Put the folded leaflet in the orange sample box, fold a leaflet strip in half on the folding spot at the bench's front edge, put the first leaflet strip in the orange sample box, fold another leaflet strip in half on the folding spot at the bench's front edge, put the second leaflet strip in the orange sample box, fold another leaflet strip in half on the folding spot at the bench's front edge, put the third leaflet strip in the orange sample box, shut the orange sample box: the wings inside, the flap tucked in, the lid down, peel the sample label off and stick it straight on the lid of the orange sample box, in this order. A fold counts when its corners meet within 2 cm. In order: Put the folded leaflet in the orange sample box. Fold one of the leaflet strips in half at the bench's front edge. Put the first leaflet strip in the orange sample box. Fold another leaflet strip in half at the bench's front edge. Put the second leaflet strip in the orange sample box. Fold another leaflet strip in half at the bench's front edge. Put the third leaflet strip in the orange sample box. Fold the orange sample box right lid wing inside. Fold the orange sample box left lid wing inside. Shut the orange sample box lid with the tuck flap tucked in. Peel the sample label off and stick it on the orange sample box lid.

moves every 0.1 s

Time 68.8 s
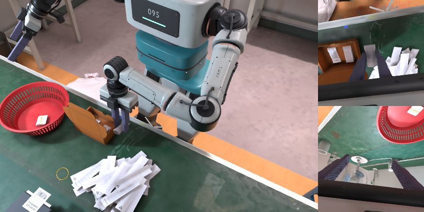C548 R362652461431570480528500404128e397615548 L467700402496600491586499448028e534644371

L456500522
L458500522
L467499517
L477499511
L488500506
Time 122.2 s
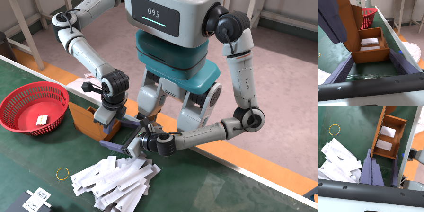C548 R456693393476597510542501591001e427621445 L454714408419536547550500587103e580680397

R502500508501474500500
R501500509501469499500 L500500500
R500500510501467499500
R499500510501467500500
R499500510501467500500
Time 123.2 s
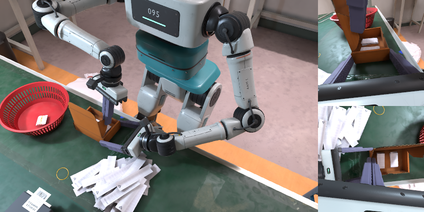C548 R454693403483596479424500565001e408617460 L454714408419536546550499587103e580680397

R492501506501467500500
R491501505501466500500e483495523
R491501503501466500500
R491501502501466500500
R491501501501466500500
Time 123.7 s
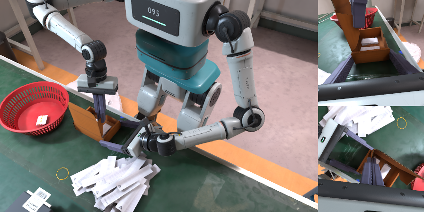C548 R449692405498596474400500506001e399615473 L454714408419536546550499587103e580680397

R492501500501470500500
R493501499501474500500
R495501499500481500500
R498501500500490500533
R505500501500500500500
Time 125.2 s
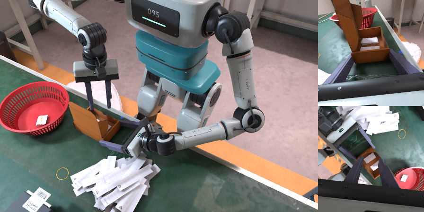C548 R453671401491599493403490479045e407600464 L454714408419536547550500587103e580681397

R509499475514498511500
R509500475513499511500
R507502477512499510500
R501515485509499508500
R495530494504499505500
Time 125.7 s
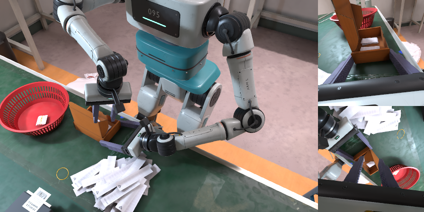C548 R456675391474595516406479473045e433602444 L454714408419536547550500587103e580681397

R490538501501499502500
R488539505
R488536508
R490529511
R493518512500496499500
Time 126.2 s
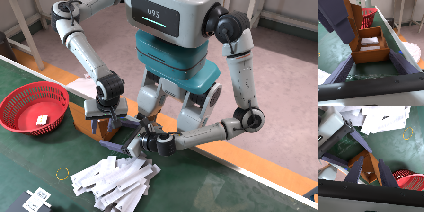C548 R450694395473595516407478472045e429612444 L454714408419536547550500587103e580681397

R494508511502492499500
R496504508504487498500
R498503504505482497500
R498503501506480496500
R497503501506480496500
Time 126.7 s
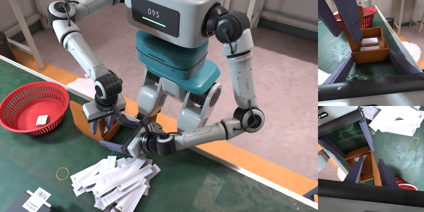C548 R449696397474595515419487443045e425613446 L454714408419536547550500587103e580681397

R496503501506480497500
R496503500506480497500
R496503499506480497500
R496503499505481497500
R497503499504486498500
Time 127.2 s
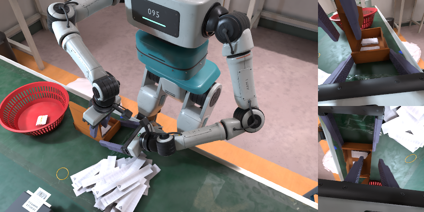C548 R447698397473595515445498417045e424614447 L454714408419536547550500587103e580681397

R498502500503491499460
R499501500501495499460
R500500500500498499460
R500500500
R500500500500500500472
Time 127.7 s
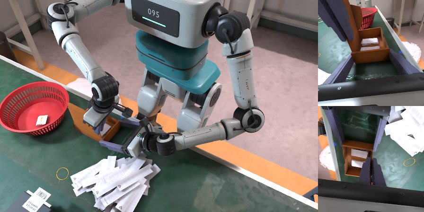C548 R446698397474595515450500413004e424614447 L454714408419536546549499587103e580681397

hold
hold
hold
hold
R499500499500499501540
R499500499500499501540
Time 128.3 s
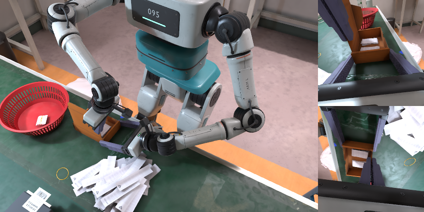C548 R446698397474595516449500414003e424614447 L454714408419536546549500587103e580681397

R499500500500499500540
R499500500500498500540
R500500500500499501540
R501500500500500501540
R500500500500500500540
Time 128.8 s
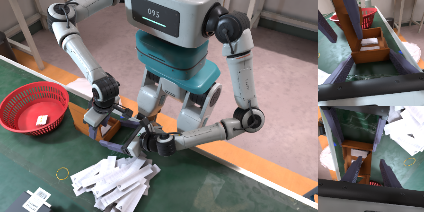C548 R446698397473595516449500414053e424614447 L454714408419536547550500587103e580681397

R500500500500499500531
hold
R500500500500500500500
R501498500
R504487498
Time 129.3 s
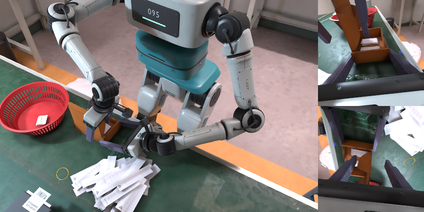C548 R447697397473595516450500413084e424614447 L454714408419536547550500587103e580681397

R506475496499500499460
R503468498497500494460
R498467502494500488460
R490474506490500482460
R484482510488500478471
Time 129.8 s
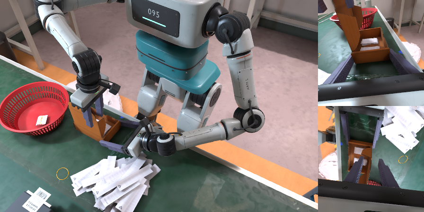C548 R445682398493600503450500413044e413607456 L454714408419536547550500587103e580681397

R481486512487500476500
R482487511487500476500
R485494510488500477500
R487500508488500479500
R490503506491500484500
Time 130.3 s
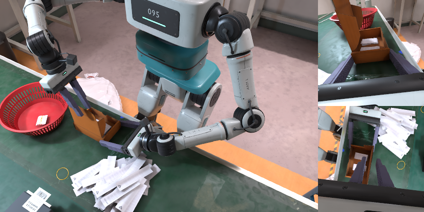C548 R436678404534592480450499413030e392617487 L454714408419536547550500587103e580681397

R494503503494500489470
R497502501
hold
hold
hold
hold
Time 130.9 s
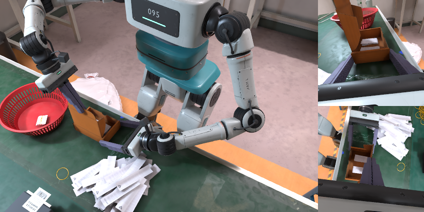C548 R435678404540588476449500414001e391621493 L454714408419536546549500587103e580681397

R498501497496499502500e499495503
R496502494491499505500
R494504491487499508500
R493505489484499510500
R492508488482499511500
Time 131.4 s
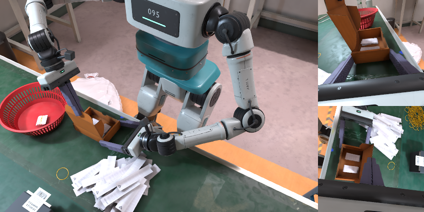C548 R433679400531586460451478416001e389620498 L454714408419536546549499587103e580681397

R491510487481499511500
R492512488481499511500
R492513489482499511500
R493515490482499511500
R493516490482499511500
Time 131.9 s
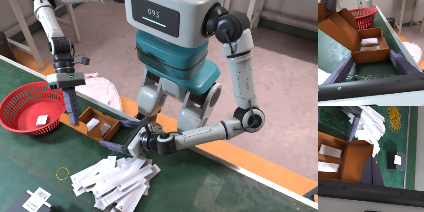C548 R430683394515573433458443429001e389627508 L454714408419536546549500587103e580681397

R494516491483499510500
R495515492485499509500
R497512495488499507500
R498508497493499504500
R500502501501499500500e501503502
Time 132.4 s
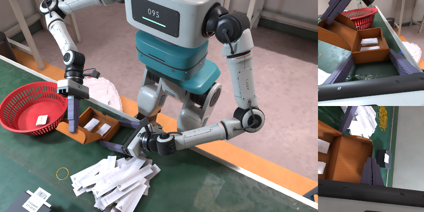C548 R427690390504551414470419450001e392642514 L454714408419536546549500587103e580681397

R501496503507498497500e497490497
R503492505510499494500e494479493
R503490506512499493500e493473491
R505489509513499493500
R506489511513499493500
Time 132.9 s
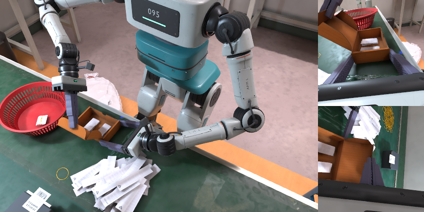C548 R429685392511565425462433436001e389632510 L454714408419536546549500587103e580681397

R506490511511499494500
R505493510508499496540
R505497508509501499540
R504502507511502501540
R503506506516503502540
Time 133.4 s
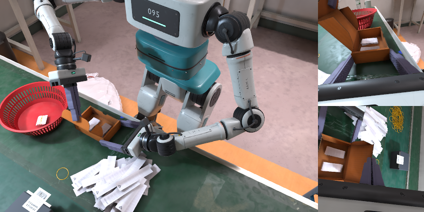C548 R431682397514578439457449425011e389626506 L454714408419535547550500587103e580681397

R504507504521505503540
R506507500524505505529
R505508498524504505500
R504508498524503505500
R505507499523503505500
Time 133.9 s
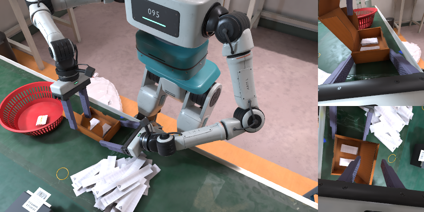C548 R433686398506596472453478415062e395619479 L454714408419536547550500587103e580681397

R508505504520503504500
R511502512516503503500
R514500522509502502500
R516498528
R517499531e491494514
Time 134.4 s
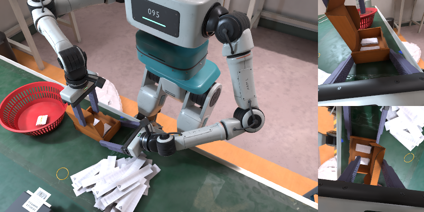C548 R440688404500600501450500414062e401617469 L454714408419536547550500587103e580681397

R518503531
R518510530
R516515528
R512516522
R509515516
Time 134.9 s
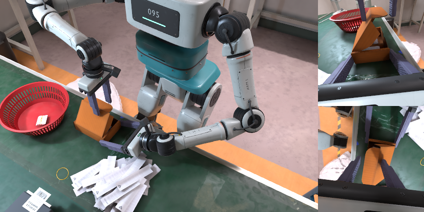C548 R449693421500600500450499414062e398618475 L454714408419536547550500587103e580681397

R505509509
hold
R500500500
hold
R500501500499499500500
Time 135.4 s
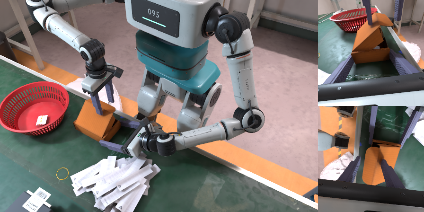C548 R450695423500600500450500414062e397619475 L454714408419536547550500587103e580681397

R499506499495499503500
R499510498492500505500
R498511497491501505500
R497510496492500505500
R497509495493500504500
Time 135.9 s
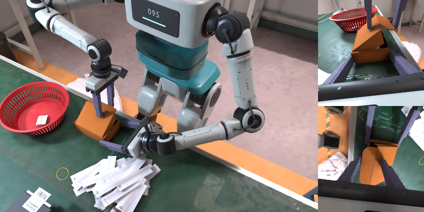C548 R449699422492599487450485415062e397621477 L454714408419536546550500587103e580681397

R498508494493500504500
R497509495490500506500
R497510495489500506500
R497507495497500502500
R496502495507500497500
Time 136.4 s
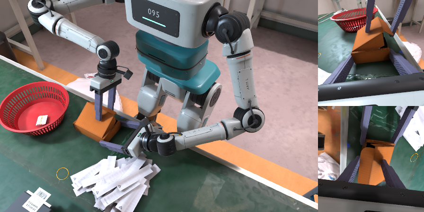C548 R448703420484595473452469418063e397624477 L454714407419536546549499587103e580681397

R496499494513500493500
R496500494516500491500
R497503495518500490500
R497508496518500490500
R498512496516500491505
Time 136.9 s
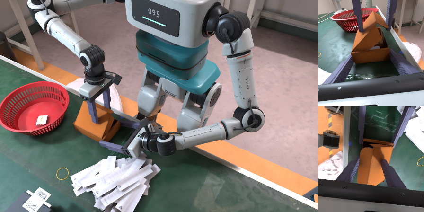C548 R447700417495600492450491414066e398621474 L454714407419536546549499587103e580681397

R500513499513500493500
R498509497502500499500
R498509497492500504500
R499509498490500506500e496497506
R499507499492500505500
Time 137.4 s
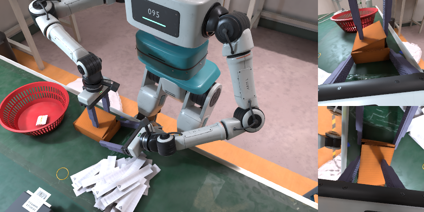C548 R446705416497600495450495414061e399623473 L454714407419536546549499587103e580681397

R499505499495500503500
hold
hold
hold
R502499506503500498500
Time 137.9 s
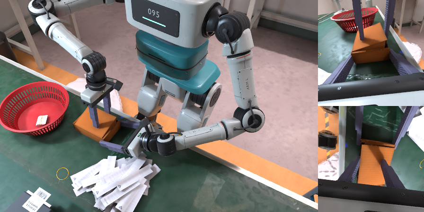C548 R446706416495599491450489414061e398623474 L454714407419536546549499587103e580681397

R505498513505500497500
R507498521507500496500
R508498525508499496500
R507499525507499496500
R506501522506500497500 L499500498500499500525
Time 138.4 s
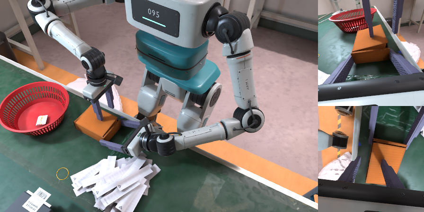C548 R449705426501600501450501413061e397623477 L454714408419536547551500586103e580681397

R504506514
R501507505
R500495502
R499478498501500499475
R493465483496499499500
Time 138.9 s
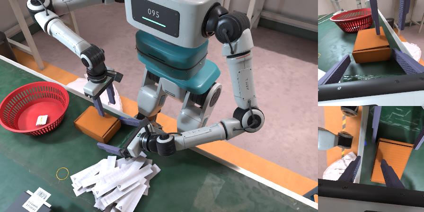C548 R450702429503600504450504413061e396622478 L454714408419535547550500587128e580681397

R488462470492498499500 L502499499
R485468459487496498500 L511496494
R482476452483495498500 L521491488
R480486447479495498500e494501514 L527484484499500499500
R480494444476494497500e494507514 L530478482498501497500
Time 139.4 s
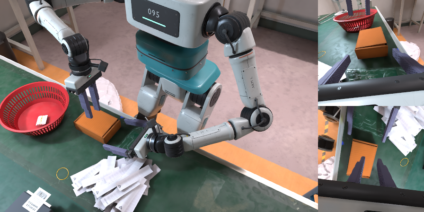C548 R441686406507597478456483412036e394617482 L462710403419537546549500587128e587677395

R480497444474493497500 L530472480498501495500
R480497444474493497500 L528466480497500494500
R480497444474493497500 L527464481496500493500
R480497444474494496500 L527464480496501492500
R480498445475494496500 L527463480496501492500
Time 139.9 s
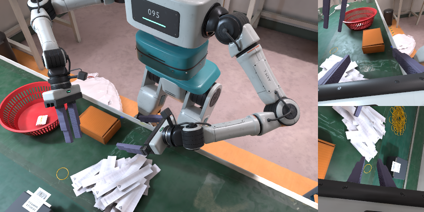C548 R430684375518576438465446424036e393628487 L478692392425549543550500587128e600660386

R481502447476494497500 L527463480495500492500
R482509450480495498500 L527464481496500492500
R483516455485497498500 L526466481496501493500
R486518464489498499500 L521473484497501495500
R490515475493499500500 L515481490498501496500
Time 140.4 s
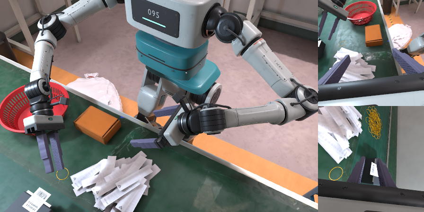C548 R421689352526553420468426441036e400644479 L491674382432562539550500587128e607643381

R495509487496500500500 L507490495499500498500
hold
L500500500
hold
L499501501500500499460
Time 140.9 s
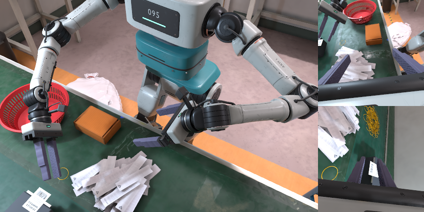C548 R419692347527549417468423444036e403647477 L494670380434564538550500587128e607642381

L492506507499500497460
L483511515497501496460
L475516523496501493500
L470519527495500491460
L468521529494500491460
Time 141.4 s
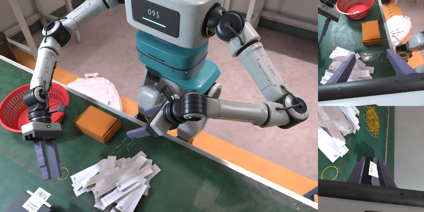C548 R419692347526549417468423444036e403647477 L483677390441573535550499586088e594649376

L468521529494500491460
L469520529494500491460
L469520529494500491460
L469521529494500491460
L468521529495501491460
